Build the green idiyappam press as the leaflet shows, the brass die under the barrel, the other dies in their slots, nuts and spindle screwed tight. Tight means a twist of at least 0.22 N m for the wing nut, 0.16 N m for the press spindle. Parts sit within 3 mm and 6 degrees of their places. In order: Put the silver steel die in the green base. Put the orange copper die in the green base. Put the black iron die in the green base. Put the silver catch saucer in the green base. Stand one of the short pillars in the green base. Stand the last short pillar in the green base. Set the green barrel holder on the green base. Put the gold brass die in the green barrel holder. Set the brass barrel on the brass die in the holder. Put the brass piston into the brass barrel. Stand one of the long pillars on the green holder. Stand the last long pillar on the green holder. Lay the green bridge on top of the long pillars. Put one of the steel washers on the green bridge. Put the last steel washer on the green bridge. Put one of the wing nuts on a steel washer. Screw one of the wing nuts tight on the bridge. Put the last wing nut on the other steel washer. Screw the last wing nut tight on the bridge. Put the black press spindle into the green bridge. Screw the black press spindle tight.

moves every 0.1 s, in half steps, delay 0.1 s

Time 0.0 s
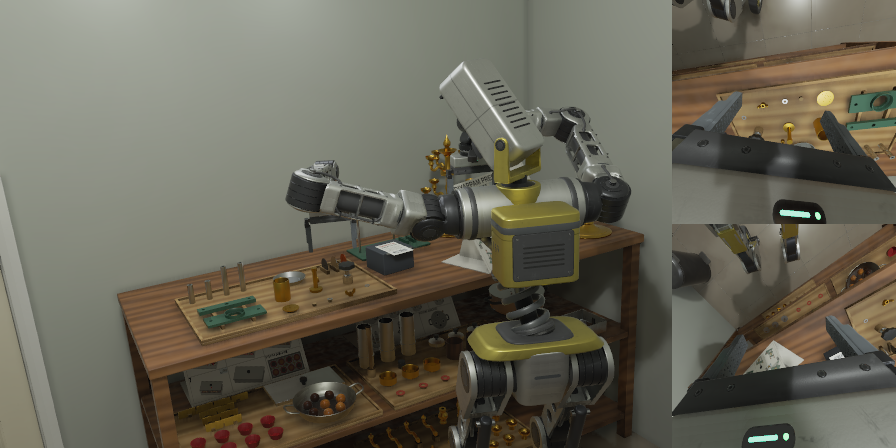C516 R583621689500600500400500494110e653576702 L484646685500600500400500494110e474586614

hold
R500496500 L500496500
R500484500e500482500 L500482500e500482500
R500466500e500464500 L500466500e500464500
R500452500e500454500 L500454500e500454500
R500446500e499452499 L500446500e500456500
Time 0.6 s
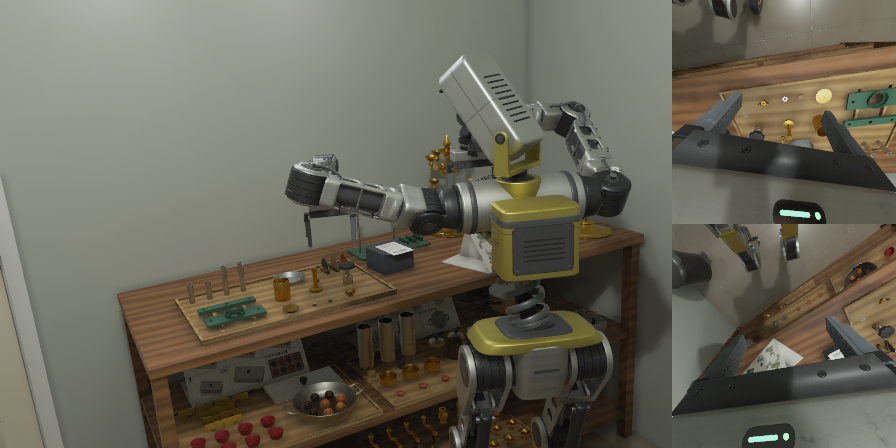C516 R583615689500600500400500494110e653570701 L484639685500600500400500494110e474580614

R500448500e499454499 L500448500e500456500
R500454500e500456500 L500454500e500456500
R500458500e500456500 L500458500e500456500
R500458500e500456500 L500458500e500456500
R500460500e500458500 L500462500e500456500
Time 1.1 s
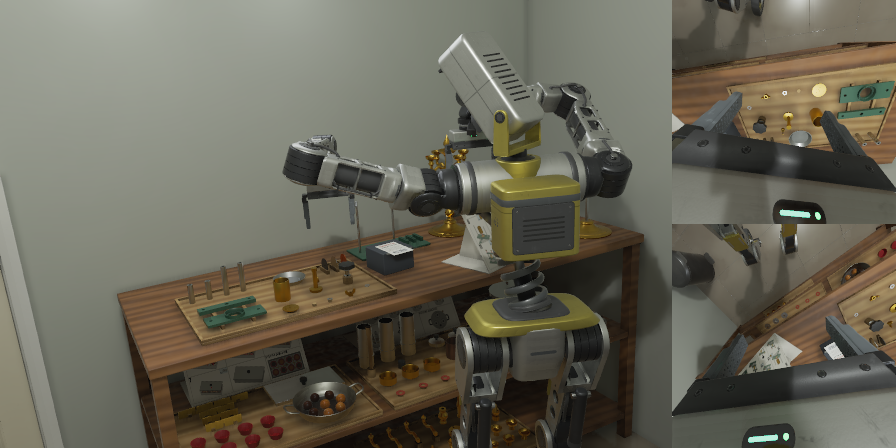C516 R583602689500600500400500494110e653558701 L484627685500600500400500494110e474568614

R500472500e500464503 L500472500e500460500
R500488500 L500486500
hold
L500500500
hold
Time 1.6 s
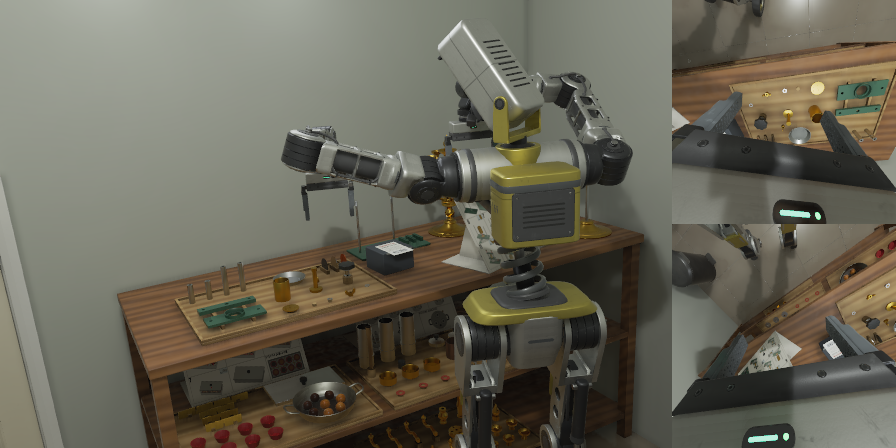C516 R583598689500600500400500494110e653554701 L484623685500600500400500494110e474563614

hold
E499500
E487500
E464499
E434499
E403498
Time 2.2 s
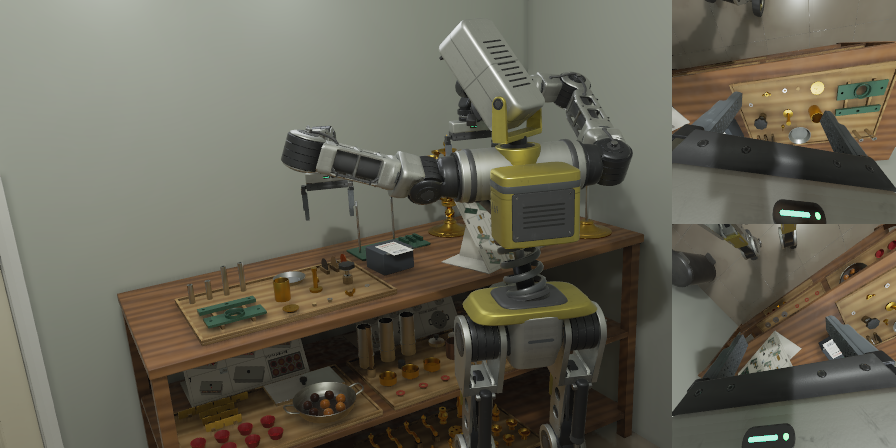C516 R583598689500600500400500494110e653553701 L484623685500600500400500494110e474563614

E376498
E355498
E341498
E335497
E337497
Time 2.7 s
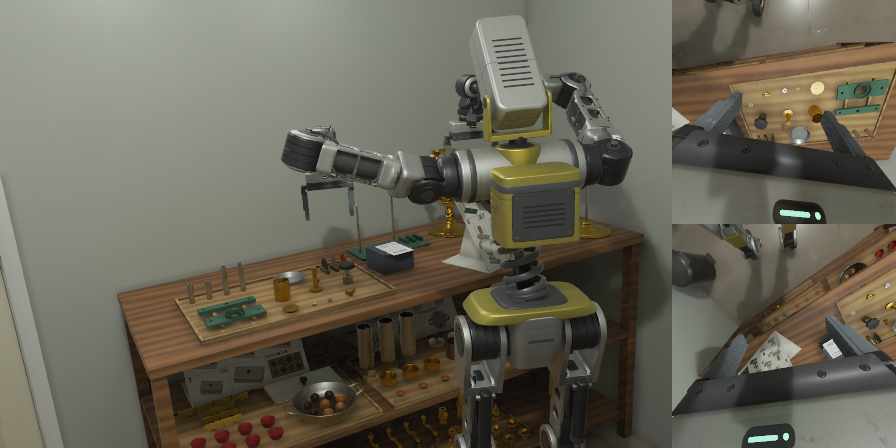C516 R583598689500600500400500494110e653553701 L484623685500600500400500494110e474563614

E348497
E367498
E393498
E423499
hold
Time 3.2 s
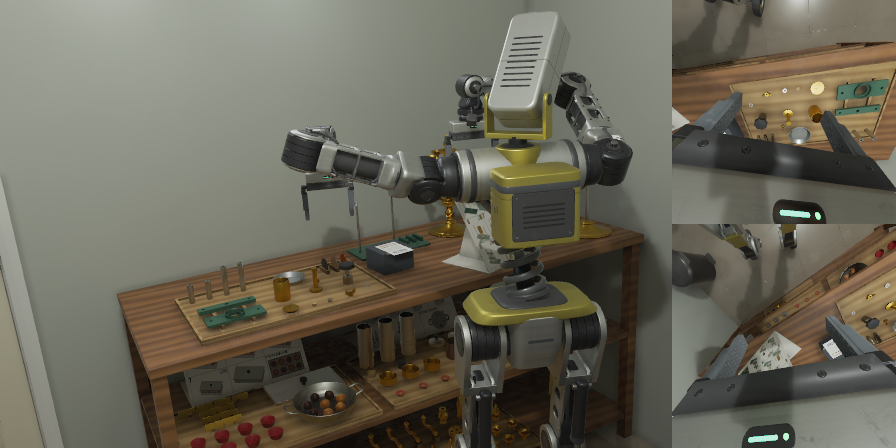C516 R583598689500600500400500494110e653553701 L484623685500600500400500494110e474563614

hold
hold
hold
hold
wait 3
B500500503
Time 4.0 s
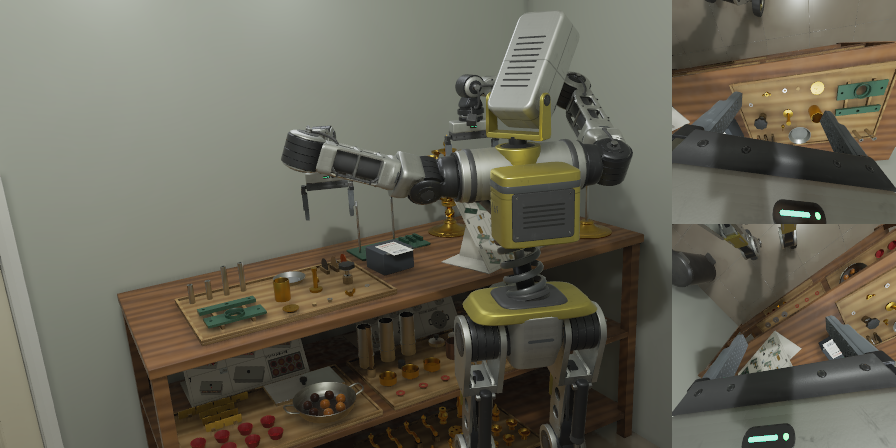C516 R583598689500600500400500494110e653553701 L484623685500600500400500494110e474563614

B501500509
B502500515
B502500520
B503500526
L499500499 B503500532
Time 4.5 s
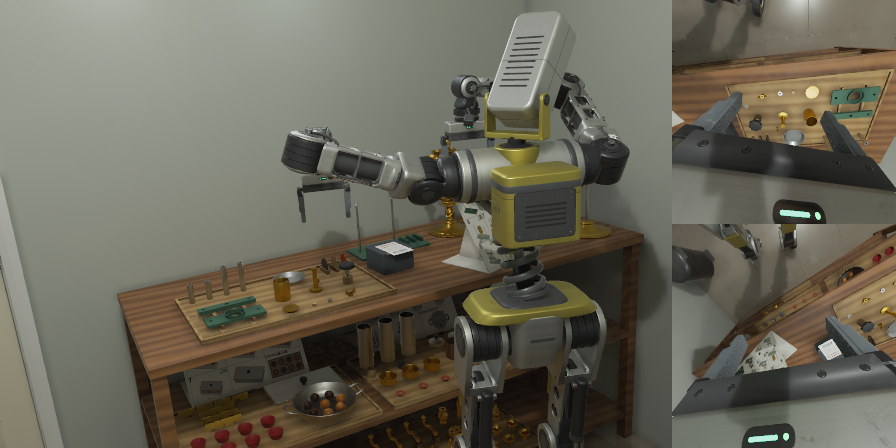C516 R579598688500600500401500488110e648553705 L480623679500600500401500488110e475563607

B504500538
B505500543
B505500547
L500500500 B506501552
R499500498 B506501557
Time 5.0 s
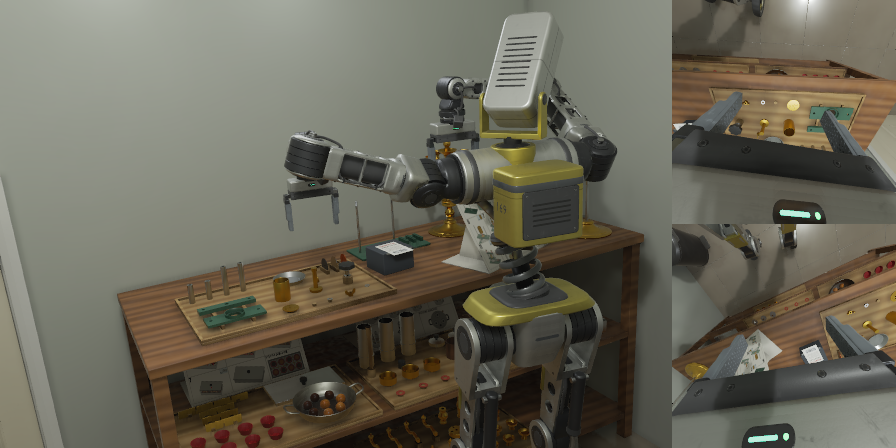C516 R568598687500600500404500472110e633553715 L472623662500600500404500472110e478563590

L499500498 B507500562
B507500566
B507500569
B507501572
B508501576
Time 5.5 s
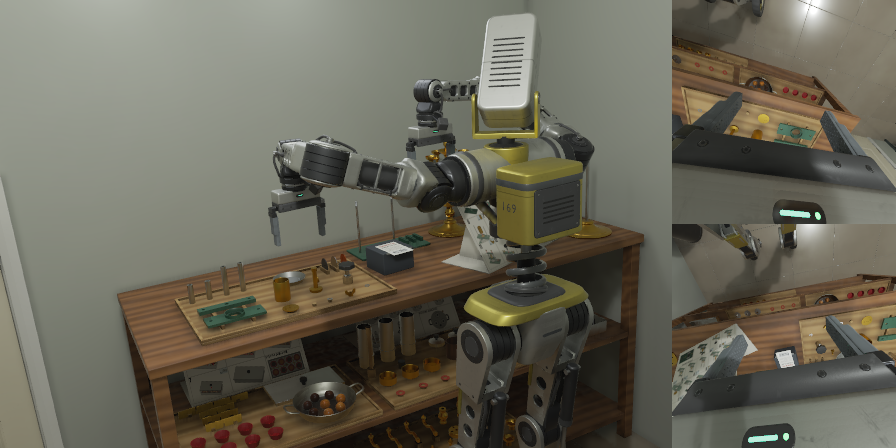C516 R551598681500600500414500449110e608553724 L465623633500600500414500449110e489563565

B509501579
B509500581
L502500499 B509500583
L502500498 B509501585
B509501586
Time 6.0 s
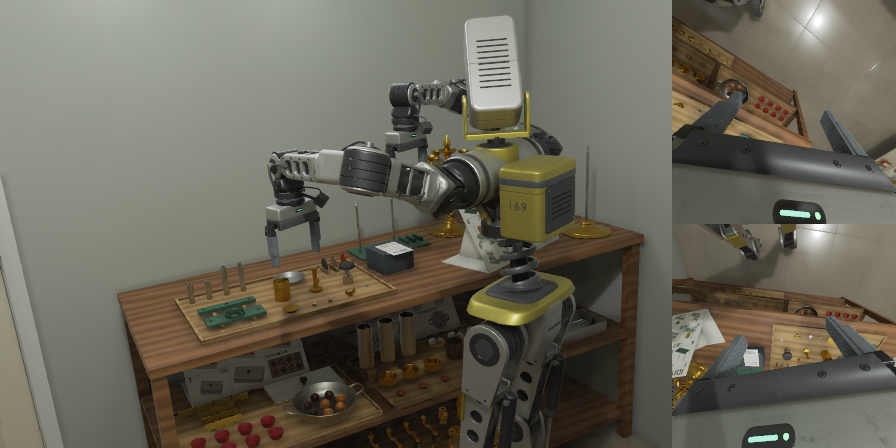C516 R535598668500600500433500426110e575553727 L467623596500600500433500426110e510563539

B509501587
B509501587
B510501587
B510500587
B509500586
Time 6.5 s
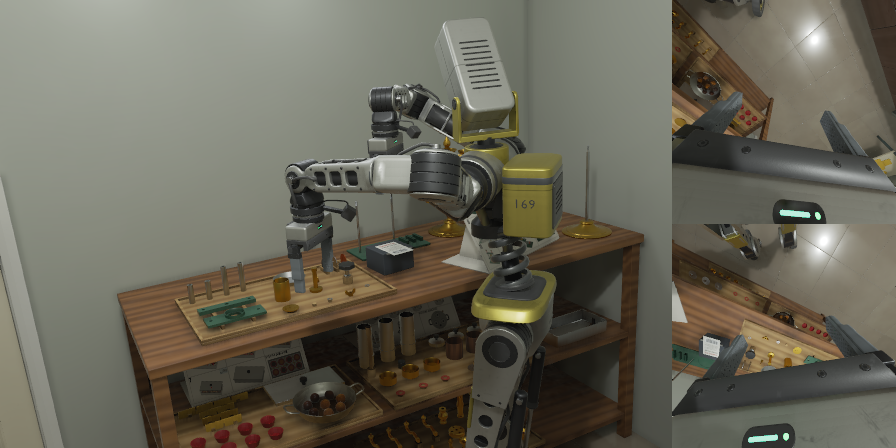C516 R521598650500600500460500408110e541553719 L480623560500600500460500408110e540563520

R500500500 B509501585
B509501584
B509501582
B508501579
B508501576
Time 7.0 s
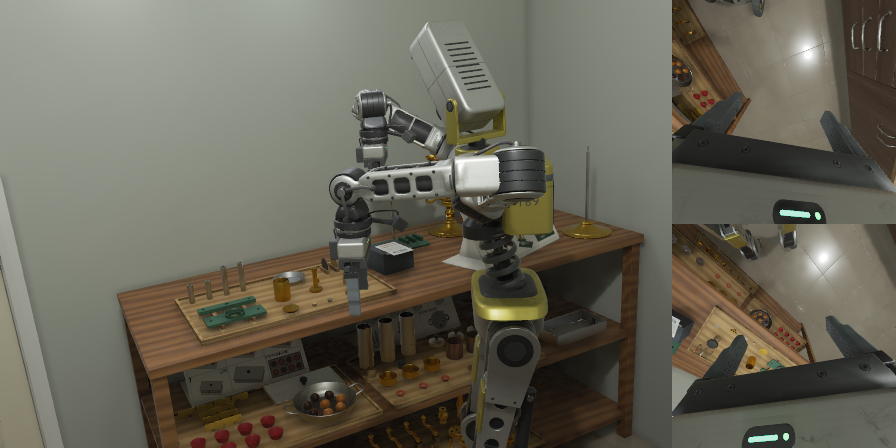C516 R515598630500600500490500400110e513553701 L503623531500600500490500400110e572563511

L500500500 B508500573
B507500570
B507500567
B507501563
L500500500 B506500558
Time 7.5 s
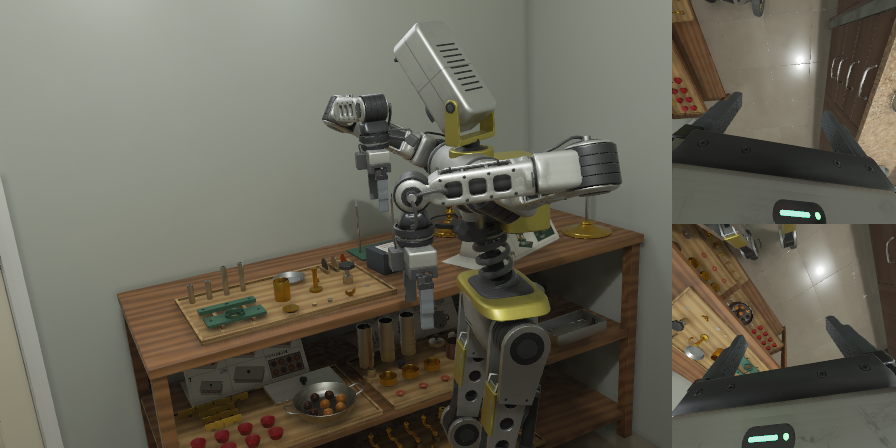C516 R515598612500600500516500401110e495553681 L528623514500600500516500401110e600563512

B506500554
B505500549
B505501544
R500500500 B504500538
B504500533
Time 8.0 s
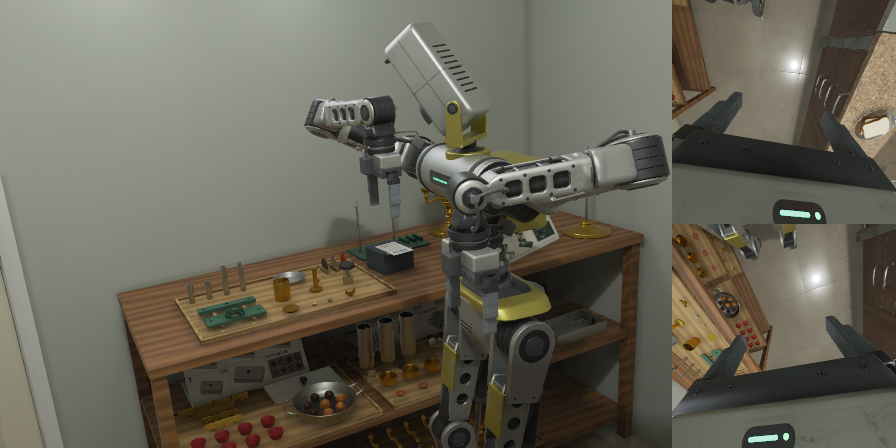C516 R517598600500600500533500406110e485553664 L547623506500600500533500406110e619563517

L498500501 B503500528
B502500522
R500500500 B501500516
L498498501 B501500510
hold
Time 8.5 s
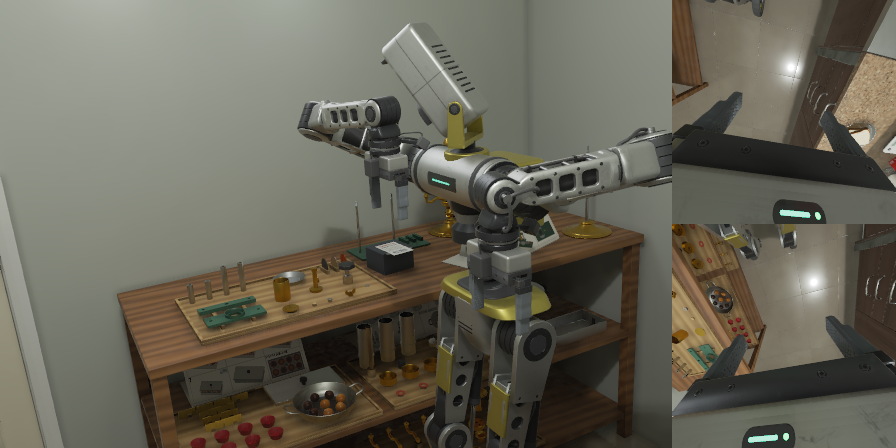C516 R519598596500600500540500408110e482553657 L556623504500600500540500408110e626563520

R498500501 B494500501
B481500500
B466500500
B453500500
B445500500
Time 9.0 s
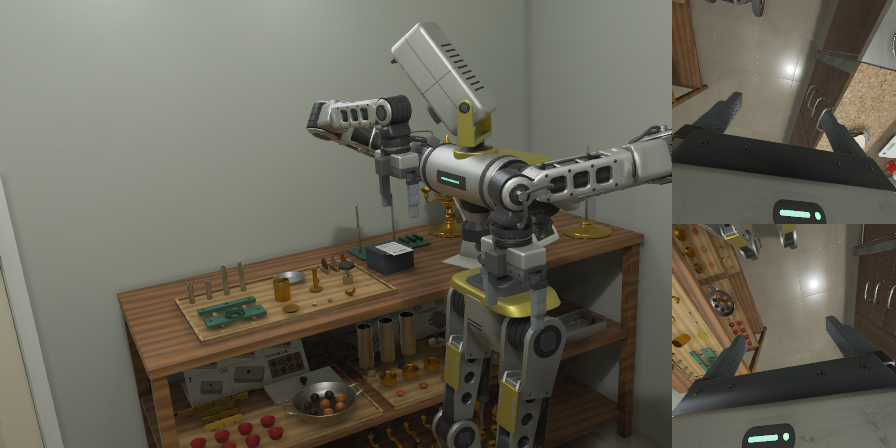C516 R530598601500600500540500408110e494553662 L567623509500600500540500408110e638563524

B440500500
B439500500
B442500499
B449500499
L497502499 B460500500
